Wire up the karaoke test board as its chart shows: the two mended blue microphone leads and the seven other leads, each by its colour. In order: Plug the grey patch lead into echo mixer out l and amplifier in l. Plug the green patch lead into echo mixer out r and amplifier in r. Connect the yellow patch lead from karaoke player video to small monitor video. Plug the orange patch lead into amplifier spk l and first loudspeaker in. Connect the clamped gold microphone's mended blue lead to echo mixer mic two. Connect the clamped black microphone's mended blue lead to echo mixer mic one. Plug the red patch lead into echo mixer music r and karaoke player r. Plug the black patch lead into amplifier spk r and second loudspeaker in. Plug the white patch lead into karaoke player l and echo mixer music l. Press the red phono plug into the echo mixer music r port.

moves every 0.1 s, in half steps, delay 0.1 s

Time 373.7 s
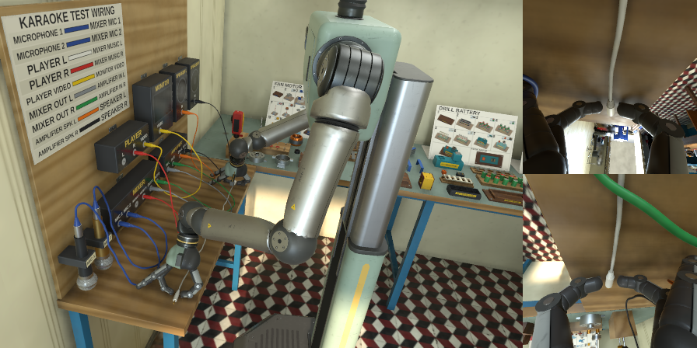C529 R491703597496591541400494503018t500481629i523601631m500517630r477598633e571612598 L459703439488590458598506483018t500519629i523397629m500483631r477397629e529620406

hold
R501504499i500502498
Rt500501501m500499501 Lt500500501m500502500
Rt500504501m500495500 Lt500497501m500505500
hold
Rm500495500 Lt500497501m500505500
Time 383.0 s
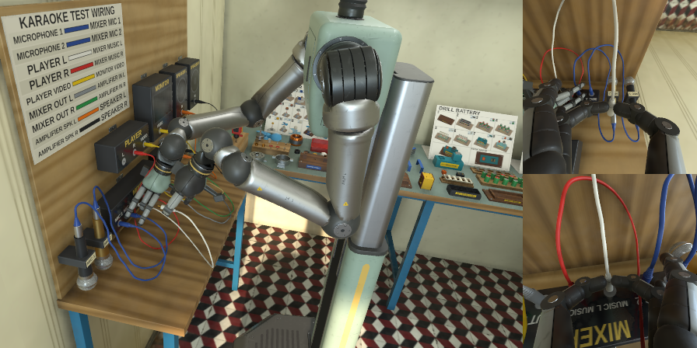C529 R424674500462592494485488402005t500487630i523578645m500509632r477577645e502610566 L453640453450587505481495402004t500514630i523424646m500492632r477423646e561627439

R487496505499496501500
R486496503500496500500
R483496504
R482496505500498500500
R482494505
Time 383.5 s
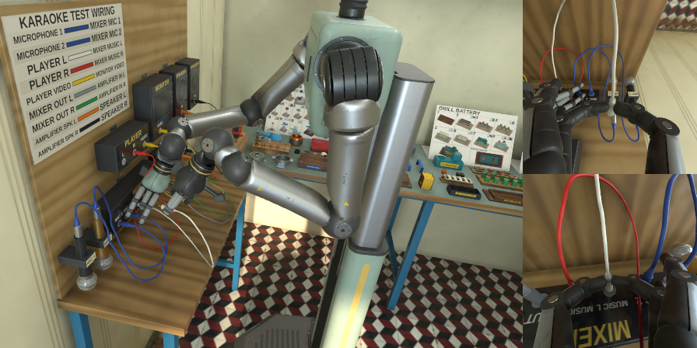C529 R423674500462592493489488401005t500487630i523578645m500509632r477577645e502609567 L453640453450587505481495402004t500514630i523424646m500492632r477423646e561627439

R483494504
hold
hold
hold
hold
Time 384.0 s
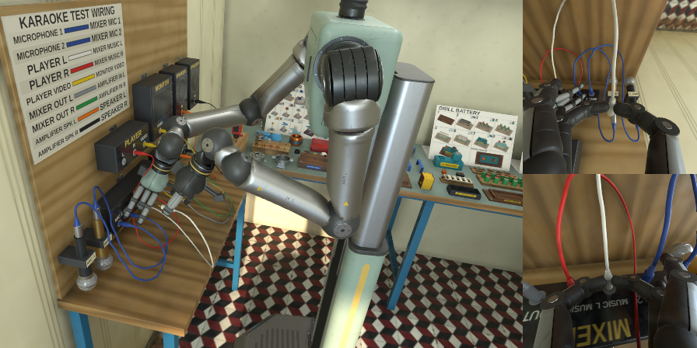C529 R422674501462592492491488401004t500487630i523578645m500509632r477577645e501609566 L453640453450587505481495402004t500514630i523424646m500492632r477423646e560627439

hold
hold
R492496503
R496496502t500515490m500477483
R500498500t500505497m500491495
R503498500t500499500m500499500
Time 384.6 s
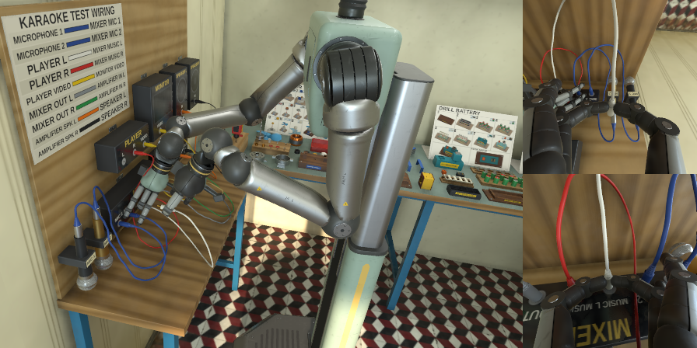C529 R422674501462592492491488401004t500487630i523578645m500509632r477577645e501609567 L453640453450587505481495402004t500514630i523424646m500492632r477423646e560627439

R504498501m500501500
Rt500499500
Rt500498500m500501500
Rt500496500m500503500
R506502500t500492500i500508496m500508499r500507497
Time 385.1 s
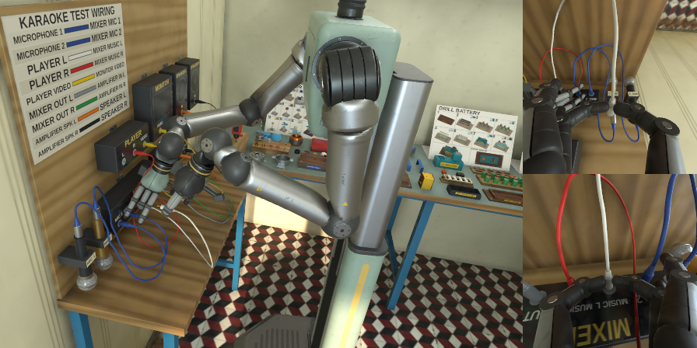C529 R422674501462592492490488401007t500485630i523578645m500510632r477577645e501609567 L453640453450587505481495402004t500514630i523424646m500492632r477423646e561627439

R507506498t500491500i500514492m500509498r500513493
R510508498t500491500i500514492m500505499r500520488
R510508501t500493500i500513491r500516490
R506504503t500495500i500511492r500512491
Rt500496500i500509493r500507494
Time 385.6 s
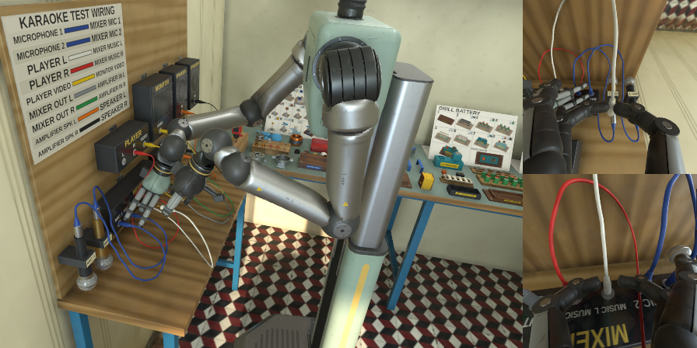C529 R423675500462592493490488401022t500478628i523595635m500518631r477597634e502610567 L453640452450587505481495402004t500514630i523424646m500492632r477423646e561627439

Rt500502501i500507495m500498500
Rt500505501m500495500
Rm500495500
R504500501497498500500t500504501m500495500
Rt500503501m500495500
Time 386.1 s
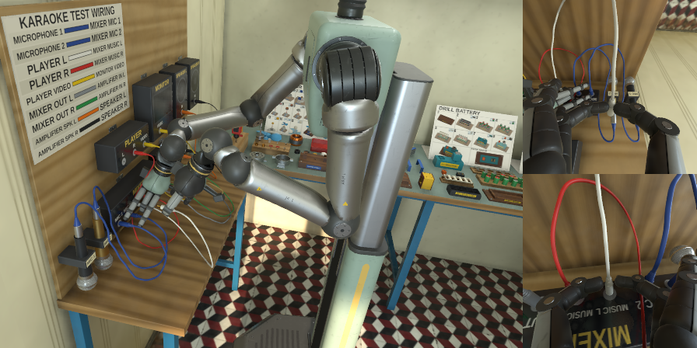C529 R423676500462592493489488401013t500483628i523599633m500514631r477602629e502610567 L453640453450587505481495402004t500514630i523424646m500492632r477423646e561627439

Rt500503501m500495500
R501498499t500504500m500494499
Rt500504500m500499500
Rt500503498m500493496r500499501
Rt500510493i500500499m500482488r500495504
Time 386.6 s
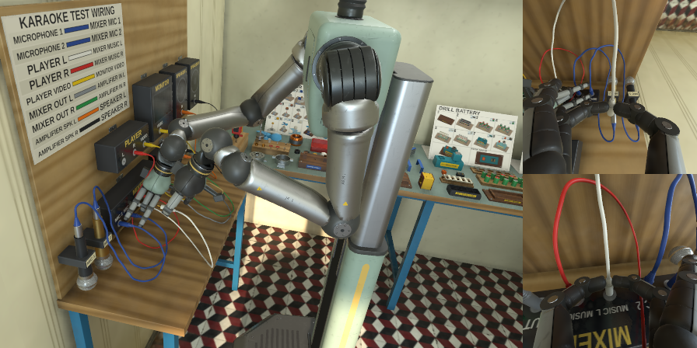C529 R424676500462592492490487401006t500486630i523599632m500510632r477602629e502610567 L453640453450587505481495402004t500514630i523424646m500492632r477423646e561627439

Rt500516488i500497502m500474479r500494505
Rt500517488i500494505m500473478r500494505
Ri500494505m500474479r500494505
R499496501i500494505r500493505
R496494502i500493505r500493505
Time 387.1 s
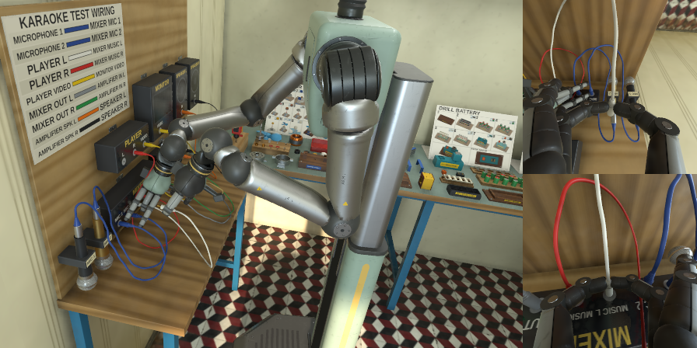C529 R424676500462592492490487401001t500488627i523594636m500507629r477595636e503610567 L453640453450587505481495402004t500514630i523424646m500492632r477423646e561627439

R493494502r500493504
R489496503i500497502r500493504
R486496503m500474480r500494504
R483496504t500516490i500499501r500493503
R482496505
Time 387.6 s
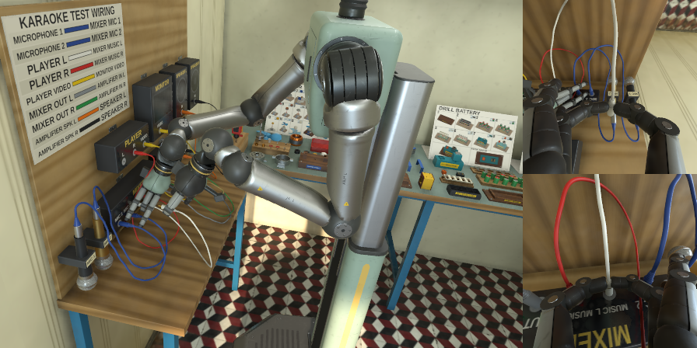C529 R423675500462592492490487401001t500488627i523589640m500507629r477585642e502610567 L453640453450586505481495402004t500514630i523424646m500492632r477423646e561627439

R482496505r500498501
R485496505i500500499r500497501
hold
hold
hold
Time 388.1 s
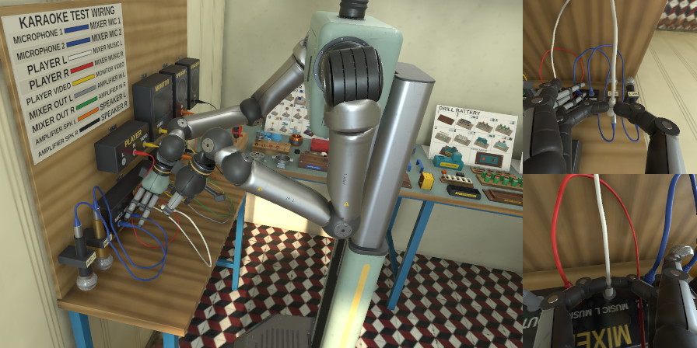C529 R422676500462592492490487401001t500488627i523585643m500507629r477578645e501609567 L453640453450586505481495402004t500514630i523424646m500492632r477423646e561627439

R490496505
R494496503t500512493i500504498m500479486
R497498503t500504498i500502499m500492496
R501498501t500499500i500501500m500499500
Rm500500499
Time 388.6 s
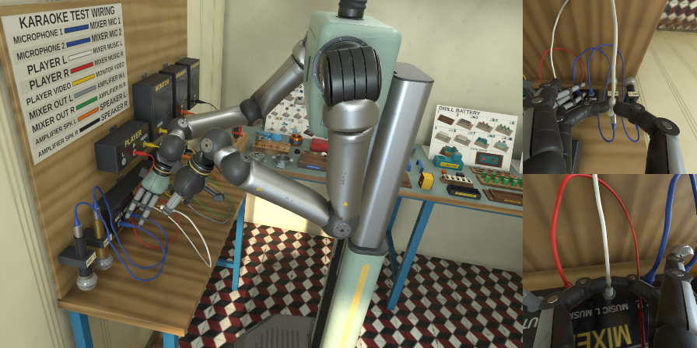C529 R423676500462592492490487401003t500487628i523586642m500508630r477577645e502609567 L453640453450587505481495402004t500514630i523424646m500492632r477423646e560627439

Rt500499499i500499501m500500499
Rm500500499
R501498501t500497500i500503498m500503500r500505498
R507490501t500492502i500508495m500509500r500511495 Li500499499m500517489r500499499
R514480499t500491502i500509494m500510500r500514492
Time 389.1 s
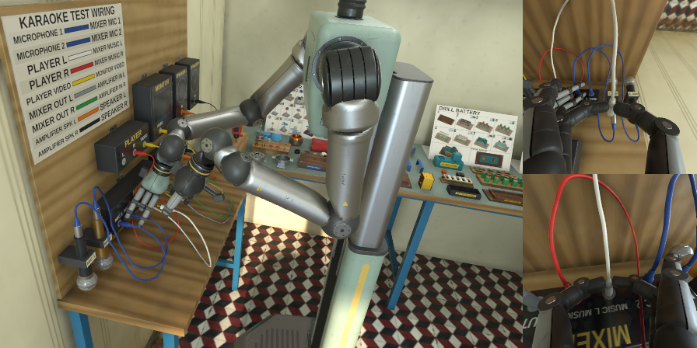C529 R423675500462592492490487401008t500485627i523584643m500511630r477580644e502609567 L453640453450587505481495402004t500514630i523424646m500492632r477423646e561627439

R531474496t500494501i500513490m500506500r500514492
R545472492t500499500i500509494m500501500r500513491
R565484489t500502500r500510492
R581494485
R593498485i500507494
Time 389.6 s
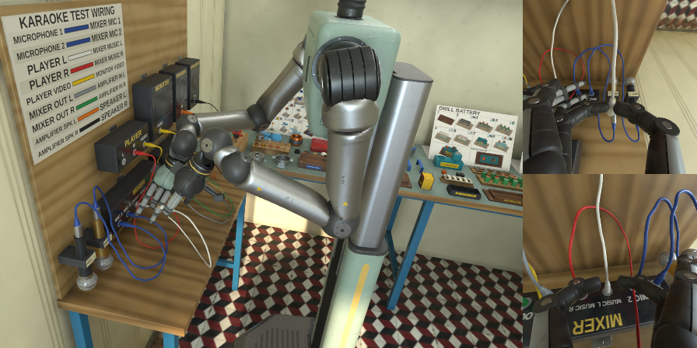C529 R435670498462592492490487401020t500479629i523596635m500517630r477597634e508614567 L453640453450587505481495402004t500514630i523423645m500492632r477422645e561627439

R597498483r500507494
R600500483t500501500
R596502488501502501500r500504496 L503500500
R588498511503510500500r500502498 L508508500
R578494539506518500500 L516514504
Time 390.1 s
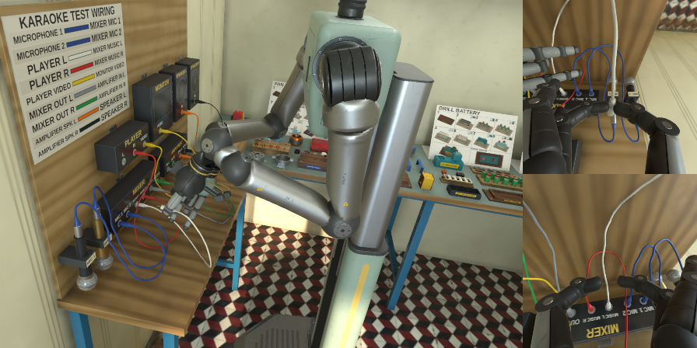C529 R461670494461592493488487402019t500481629i523602630m500517630r477602630e524621570 L453640453450587505481495402004t500514630i523423645m500492632r477422645e561627439

R562492563508526500500 L519510523
R548490577511530500500 L519500545
R541490579511530500500 L514484565
R534490575511530500500 L507472578t500488493m500519486
R530492565508526500500e549500509 L499464589t500489493m500518487
